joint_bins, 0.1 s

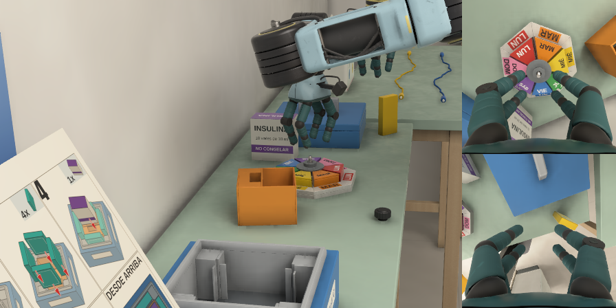R joints 100 36 -104 83 -83 82 -60, 552 -182 182, 4 0 -100, 26 -96 1, 46, tips 19 -31 131, 19 31 131, -19 31 131, -19 -31 131. L joints 70 39 -79 101 -106 91 149, 468 140 100, 0 1 -100, 2 100 1, 41, tips 19 28 131, 19 -28 131, -19 -29 131, -19 29 131. Torso joints 770. Base. Camera -570 1263 545, 72 -63 -30, -67 -74 -4

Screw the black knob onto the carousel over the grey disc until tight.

128 128 128 128 128 128 128 106 128 128 128 128 128 128 128 128 128 128 128 128 128 128 129 128 129 129 128 94 128 128 128 128 128 128 128 128 128 128 128 128 128 128 128 128
